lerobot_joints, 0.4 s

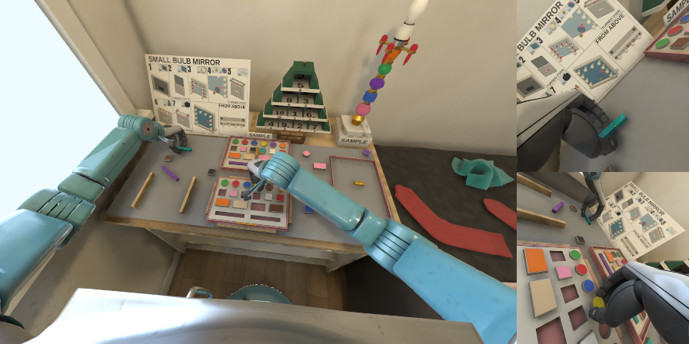R joints 44 9 -60 97 15 -77 36, 479 33 807, 0 -1 -100, 89 46 -1, 20, tips 16 28 125, 21 63 125, 3 62 125. L joints 48 34 -31 65 42 -53 3, 640 354 793, 2 0 -100, -100 9 -2, 30, tips 15 -25 124, 21 -69 125, 4 -70 125. Torso joints 285. Base. Head 4 54. Camera 149 5 1330, 59 4 -81, 7 -100 0
{"right_j1.pos": 44.0, "right_j2.pos": 9.5, "right_j3.pos": -59.6, "right_j4.pos": 97.2, "right_j5.pos": 14.7, "right_j6.pos": -76.6, "right_j7.pos": 36.1, "right_grip.pos": 20, "right_thumb_x.pos": 15.7, "right_thumb_y.pos": 27.9, "right_thumb_z.pos": 124.6, "right_index_x.pos": 20.6, "right_index_y.pos": 62.8, "right_index_z.pos": 124.9, "right_middle_x.pos": 3.4, "right_middle_y.pos": 62.0, "right_middle_z.pos": 124.9, "left_j1.pos": 47.8, "left_j2.pos": 34.5, "left_j3.pos": -31.0, "left_j4.pos": 64.8, "left_j5.pos": 42.3, "left_j6.pos": -52.8, "left_j7.pos": 3.5, "left_grip.pos": 31, "left_thumb_x.pos": 15.2, "left_thumb_y.pos": -24.5, "left_thumb_z.pos": 123.9, "left_index_x.pos": 21.1, "left_index_y.pos": -69.3, "left_index_z.pos": 125.1, "left_middle_x.pos": 4.0, "left_middle_y.pos": -69.5, "left_middle_z.pos": 125.4, "t1.pos": 284.9, "forward.pos": 0.0, "left.pos": 0.0, "turn_left.pos": 0.0, "pan.pos": 4.1, "tilt.pos": 54.0}

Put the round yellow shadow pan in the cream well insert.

{"right_j1.pos": 42.9, "right_j2.pos": 10.6, "right_j3.pos": -59.5, "right_j4.pos": 98.5, "right_j5.pos": 13.7, "right_j6.pos": -74.6, "right_j7.pos": 36.7, "right_grip.pos": 5, "right_thumb_x.pos": 15.7, "right_thumb_y.pos": 38.9, "right_thumb_z.pos": 121.6, "right_index_x.pos": 20.6, "right_index_y.pos": 57.9, "right_index_z.pos": 123.9, "right_middle_x.pos": 4.4, "right_middle_y.pos": 59.1, "right_middle_z.pos": 123.9, "left_j1.pos": 47.8, "left_j2.pos": 34.5, "left_j3.pos": -31.0, "left_j4.pos": 64.7, "left_j5.pos": 42.3, "left_j6.pos": -52.8, "left_j7.pos": 3.5, "left_grip.pos": 29, "left_thumb_x.pos": 15.2, "left_thumb_y.pos": -26.4, "left_thumb_z.pos": 123.9, "left_index_x.pos": 21.1, "left_index_y.pos": -67.2, "left_index_z.pos": 125.1, "left_middle_x.pos": 4.0, "left_middle_y.pos": -67.3, "left_middle_z.pos": 125.0, "t1.pos": 284.9, "forward.pos": 0.0, "left.pos": 0.1, "turn_left.pos": 0.0, "pan.pos": 4.2, "tilt.pos": 53.9}
